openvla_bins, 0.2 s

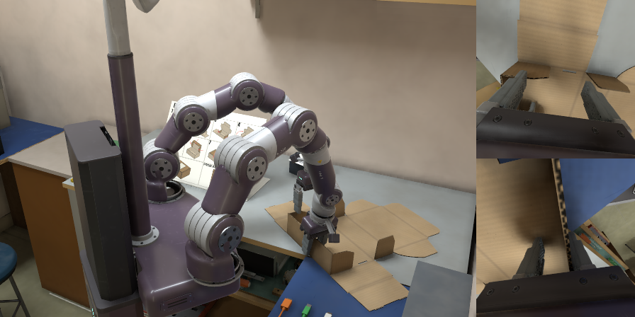R 224 265 1409, -8 79 61, -90 21 -39, 40. L 233 148 1503, -1 90 44, 90 -18 39, 92. Camera 874, -1 -90 -44

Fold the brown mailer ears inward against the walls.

128 133 130 128 128 128 109 128 127 128 129 129 127 250
